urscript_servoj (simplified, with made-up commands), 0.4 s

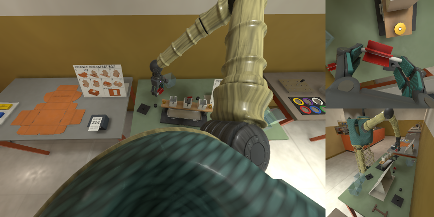R joints 125 47 23 116 -83 -46 29, 632 -349 966, 0 -1 -100, -40 92 -1, 85. Torso joints 806. Base. Head -34 57. Camera 108 -40 1641, 45 -30 -84, -56 -83 0
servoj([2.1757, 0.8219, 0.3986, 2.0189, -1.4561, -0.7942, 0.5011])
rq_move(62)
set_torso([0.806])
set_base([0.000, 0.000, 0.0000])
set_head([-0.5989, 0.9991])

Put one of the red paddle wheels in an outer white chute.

servoj([2.3892, 0.9849, 0.2416, 2.2291, -1.5688, -0.8677, 0.1909])
rq_move(72)
set_base([0.000, 0.000, -0.0003])
set_head([-0.5971, 0.9989])
